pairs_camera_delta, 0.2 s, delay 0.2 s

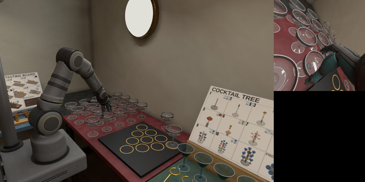R -199 152 1202, -1 95 31, 24 -30 92, 81, tips 13 -15 101, 18 93 102, 3 94 103. Base. Camera 1447, 2 -95 -31

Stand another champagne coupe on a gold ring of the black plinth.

position x=+1 y=+10 z=+3 rotation rx=+0.1 ry=+0.1 rz=+0.0 grip=-8 thumb thumb_x=+0 thumb_y=+12 thumb_z=+4 index index_x=+0 index_y=-12 index_z=+3 middle middle_x=+0 middle_y=-13 middle_z=+2 | base forward=+0 left=+0 turn_left=+0.0
